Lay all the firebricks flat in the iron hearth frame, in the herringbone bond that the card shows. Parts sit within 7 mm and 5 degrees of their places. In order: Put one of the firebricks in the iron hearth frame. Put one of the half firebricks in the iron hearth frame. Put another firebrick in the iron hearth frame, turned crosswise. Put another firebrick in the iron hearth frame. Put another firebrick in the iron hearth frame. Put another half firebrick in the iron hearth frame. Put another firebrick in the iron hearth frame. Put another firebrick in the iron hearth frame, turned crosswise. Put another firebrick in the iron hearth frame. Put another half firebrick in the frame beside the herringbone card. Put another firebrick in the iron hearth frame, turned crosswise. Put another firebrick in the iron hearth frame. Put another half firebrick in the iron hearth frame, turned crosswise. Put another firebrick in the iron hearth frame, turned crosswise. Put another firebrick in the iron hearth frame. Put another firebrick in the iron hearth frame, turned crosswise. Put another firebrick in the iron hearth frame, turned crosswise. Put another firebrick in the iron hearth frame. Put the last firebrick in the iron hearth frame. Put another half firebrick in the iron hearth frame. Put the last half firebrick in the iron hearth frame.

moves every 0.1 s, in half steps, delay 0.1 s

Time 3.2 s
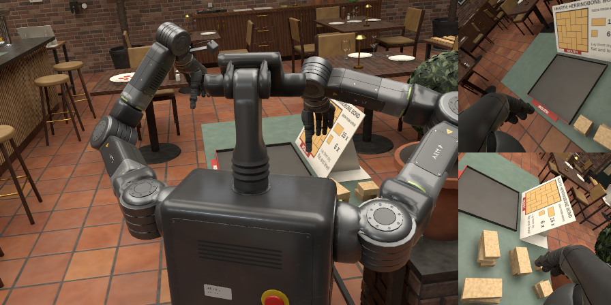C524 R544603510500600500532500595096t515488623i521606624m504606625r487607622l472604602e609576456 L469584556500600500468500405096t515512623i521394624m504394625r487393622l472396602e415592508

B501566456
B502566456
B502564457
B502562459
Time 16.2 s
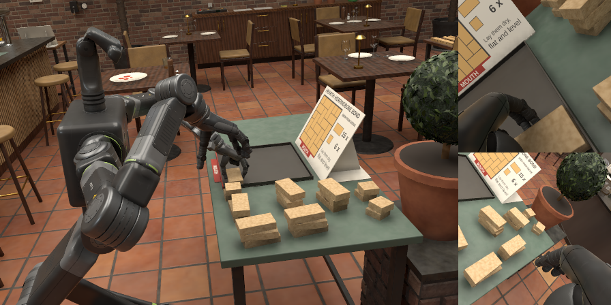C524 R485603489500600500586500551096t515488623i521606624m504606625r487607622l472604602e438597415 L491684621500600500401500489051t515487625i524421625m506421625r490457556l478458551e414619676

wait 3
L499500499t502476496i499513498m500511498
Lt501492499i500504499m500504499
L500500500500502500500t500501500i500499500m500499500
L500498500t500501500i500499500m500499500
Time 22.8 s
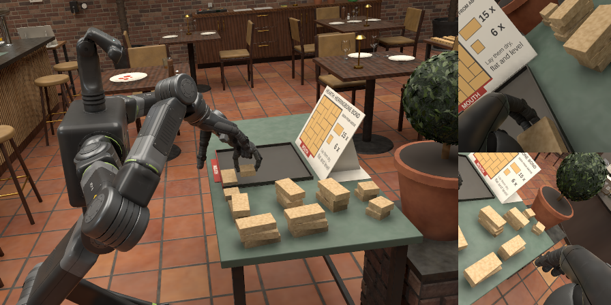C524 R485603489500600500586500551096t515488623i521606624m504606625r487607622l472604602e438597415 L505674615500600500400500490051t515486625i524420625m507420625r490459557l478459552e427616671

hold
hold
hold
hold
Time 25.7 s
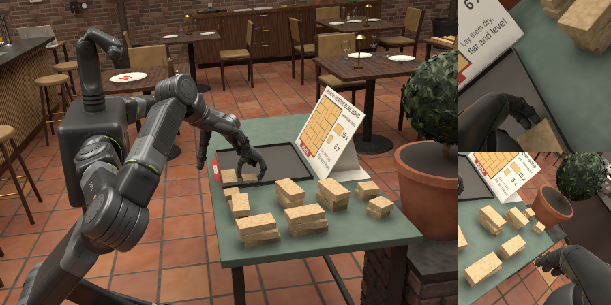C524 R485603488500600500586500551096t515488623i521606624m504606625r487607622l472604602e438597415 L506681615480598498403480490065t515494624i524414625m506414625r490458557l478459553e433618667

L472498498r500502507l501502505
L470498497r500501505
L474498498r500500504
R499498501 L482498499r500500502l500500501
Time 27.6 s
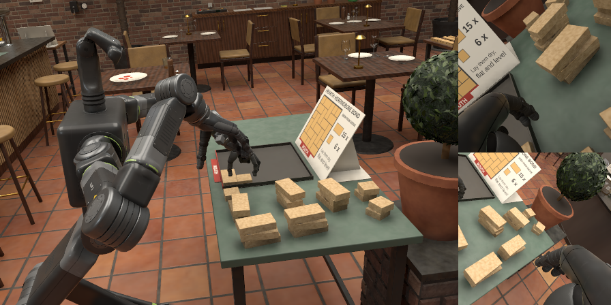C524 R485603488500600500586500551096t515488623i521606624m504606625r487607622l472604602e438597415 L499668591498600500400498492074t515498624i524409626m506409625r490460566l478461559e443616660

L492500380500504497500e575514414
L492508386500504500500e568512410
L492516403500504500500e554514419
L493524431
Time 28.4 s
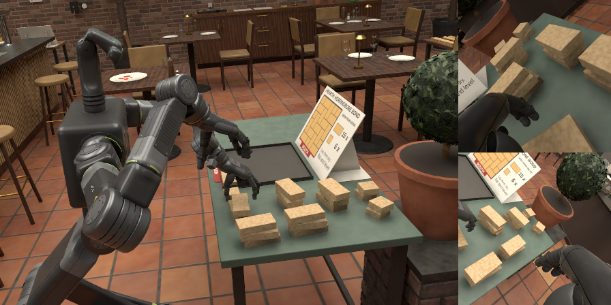C524 R486603488500600500586500551096t515488623i521606624m504606625r487607622l472604602e439597415 L496672560500600500400500496074t515498624i524409626m506409625r490460566l478461559e458621638

hold
L496520502t500498500m500503500
L493538502499502499500t500492500i500506500m500508500
L493538502t500489500i500509500m500512500
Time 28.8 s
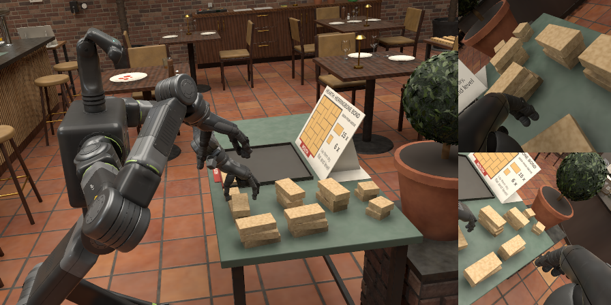C524 R485603488500600500586500551096t515488623i521606624m504606625r487607622l472604602e438597415 L496675560500600500400500496072t515497624i524409626m506410625r490460566l478461559e457624638

L496520502t500489500i500509500m500512500
L499506501t500490500i500509500m500510500
Lt500501500i500502500m500501500
Lt501490499i499502499m500505498r500500499l501500499
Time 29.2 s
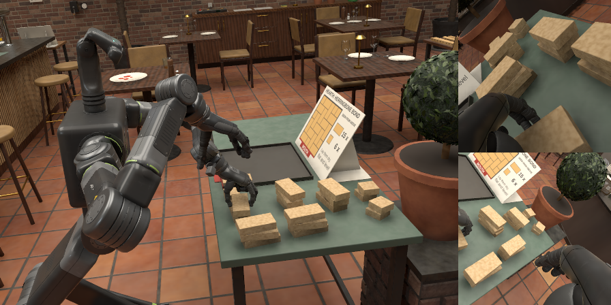C524 R485603488500600500586500551096t515488623i521606624m504606625r487607622l472604602e438597415 L495679560501600500400501497055t515489625i524419626m507420626r490460566l478461559e457625638

Lt502478497i499507499m499511497r500500497l501499498
Lt502470494i499512498m499515496l501499497
Lr500500497
Lt502469493i499515498m500519496r500500497l500500498
L500498503m500519495r500500497l500500498
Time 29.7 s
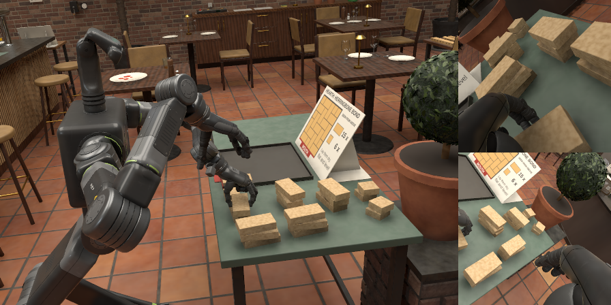C524 R485603488500600500586500551096t515488623i521606624m504606625r487607622l472604602e438597415 L495679560501600499400501497051t515486624i524420625m506420625r490460562l479460556e457625638

Lr500500497l500499498
Lr500499497l501499498
hold
Li499514498r500499498l500499498
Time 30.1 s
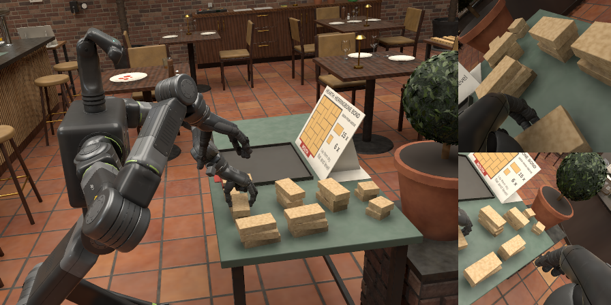C524 R485603488500600500586500551096t515488623i521606624m504606625r487607622l472604602e438597415 L495679560501600499400501497051t515486625i524420625m507421625r490459558l479459553e457625638

hold
L502488510500504500500
L506468522500512500500r499499498l500500499
L516454545500528500500
L526452568500546500500e455446584
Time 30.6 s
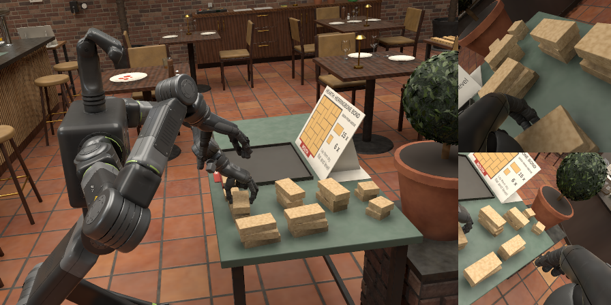C524 R486603488500600500586500551096t515488623i521606624m504606625r487607622l472604602e438597415 L497675564500600500400500506051t515486625i524420625m507421625r490458556l478458551e454622644

L533464588500558500500e437444597
L539472599500564500500
L537482595499564501500
L537486586497560500500e451466550
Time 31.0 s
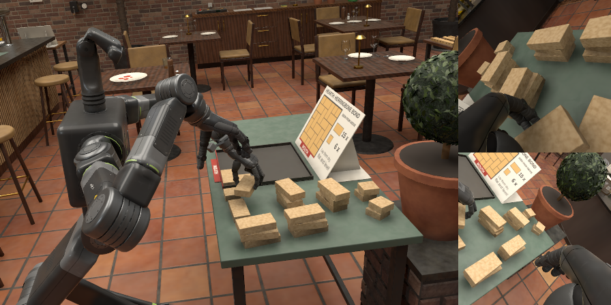C524 R485603489500600500586500551096t515488623i521606624m504606625r487607622l472604602e438597415 L504670582499600501411499546051t515486625i524420625m507421625r490458556l478458551e442612661

L535490582499556499500e462472535
L534492584500554497500e474486522
L534496584500556497500e483506512
L534500587499558499500e497528500
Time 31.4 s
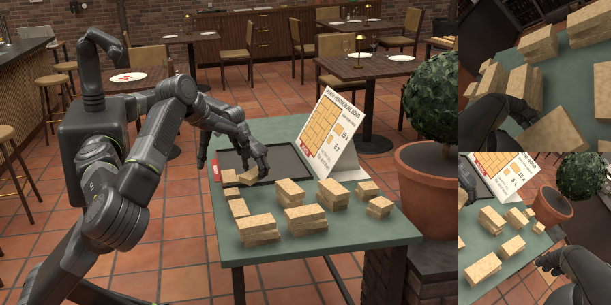C524 R486603488500600500586500551096t515488623i521606624m504606625r487607622l472604602e438597415 L511669598500600500434500575051t515486625i524420625m507421625r490458556l478458551e437610665

L536504591500562500500
L537510592500566500500
L536514591499566499500
L529520574499554499500
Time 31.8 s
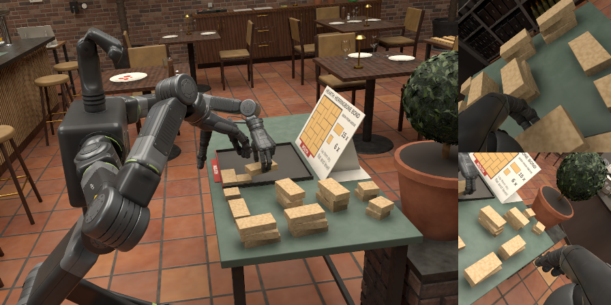C524 R486603489500600500586500551096t515488623i521606624m504606625r487607622l472604602e438597415 L519671616500600499471501596051t515486625i524421625m507421625r490458556l478458551e442616661

L522526556501540499500
L510520531501522499500
hold
L499496504501502499500
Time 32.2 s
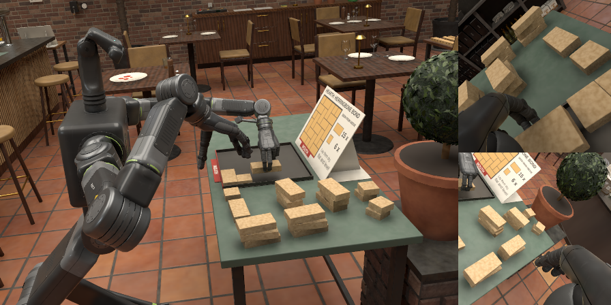C524 R486603489500600500586500551096t515488623i521606624m504606625r487607622l472604602e438597415 L522676624500600499490501599051t515486625i524421625m507421625r490458556l478458551e447619654

hold
L500496500
L499502499
L497514497501498501500
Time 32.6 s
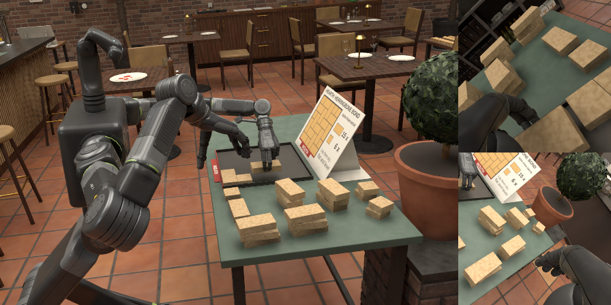C524 R486603489500600500586500551096t515488623i521606624m504606625r487607622l472604602e438597415 L522676624500600499490501599051t515486625i524421625m507421625r490458556l478458551e448619654

L494524497503498500500
L493528499
L492526500
L492520500
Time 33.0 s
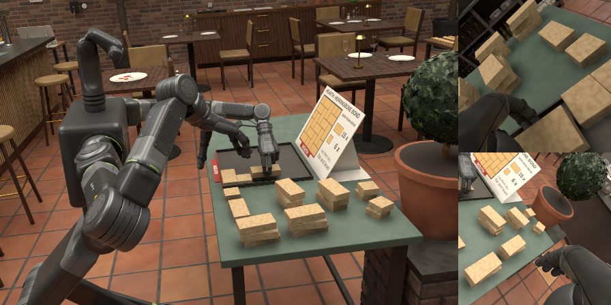C524 R486603489500600500586500551096t515488623i521606624m504606625r487607622l472604602e438597415 L521682623500600501489499599051t515486625i524421625m507421625r490458556l478458551e447621654

L494512500
L496504502
L497502500
hold
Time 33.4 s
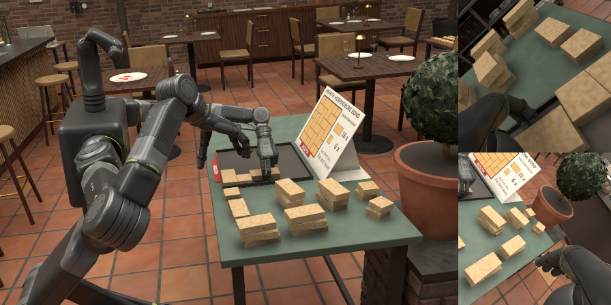C524 R486603489500600500586500551096t515488623i521606624m504606625r487607622l472604602e438597415 L521684623500600501489500599051t515486625i524421625m507421625r490458556l478458551e447623654

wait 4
L497496500
L496496499
hold
hold
Lt503471494i499512499m499516496r500499500
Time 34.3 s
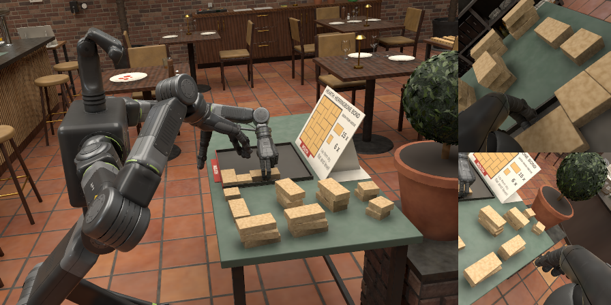C524 R486603489500600500586500551096t515488623i521606624m504606625r487607622l472604602e438597415 L521684623500600500489500599051t515487625i524421625m507421625r490458556l478458551e446623654

L499500501t501487499i499505500m500507499
Lt500501500i500499500m501500500r500501500
L497498500t500501500m500499500r500501500
L499494501497500500500t500501500i500498500m500498500
L497490503492500500500t500501500i500498500m500498500
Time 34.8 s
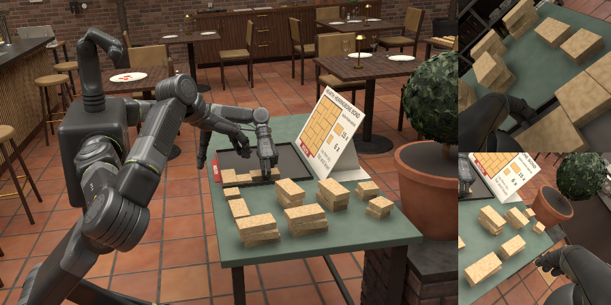C524 R486603488500600500586500551096t515488623i521606624m504606625r487607622l472604602e438597415 L521684623500600500489500599055t515489625i524419626m507419626r490458556l478458551e447623654

L500490503487500499500t500503500i500496500m500496500
L500492500490500499500t500505500i500495500m500495500r500500503l500500503
L500494492t500503500i500497500m500497500r500501503l500501503e501496499
L498496485r500501507l501502506e503494500
